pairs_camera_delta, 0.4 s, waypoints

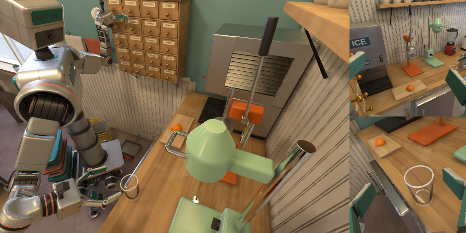R -249 254 615, 68 -6 73, 64 52 -56, 125. L -355 -581 979, 69 53 -50, -71 63 -32, 144. Camera 752, 2 -77 -64

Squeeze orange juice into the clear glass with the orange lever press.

R: position x=-16 y=+48 z=-3 rotation rx=-2.2 ry=+1.2 rz=+1.1 | L: position x=+0 y=+0 z=+0
